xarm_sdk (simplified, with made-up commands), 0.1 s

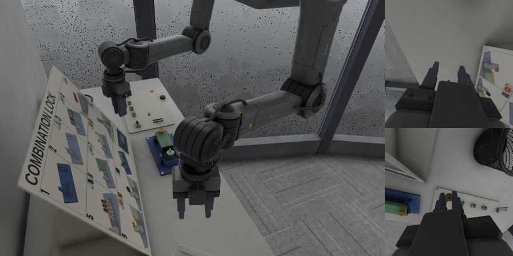R 433 -125 81, 1 -1 -100, 44 -90 1, 17. L 347 365 90, 0 0 -100, 95 -32 0, 49. Base. Camera 494 698 595, -31 -74 -60, -93 37 2
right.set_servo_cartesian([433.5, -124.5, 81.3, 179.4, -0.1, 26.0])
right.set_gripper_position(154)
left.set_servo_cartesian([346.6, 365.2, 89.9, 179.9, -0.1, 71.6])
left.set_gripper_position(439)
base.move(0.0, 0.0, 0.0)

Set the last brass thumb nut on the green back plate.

right.set_servo_cartesian([419.5, -99.2, 81.3, 180.1, -0.1, 48.5])
right.set_gripper_position(101)
left.set_servo_cartesian([346.7, 365.1, 89.9, 179.9, -0.1, 71.6])
base.move(-0.1, 0.2, 0.0)
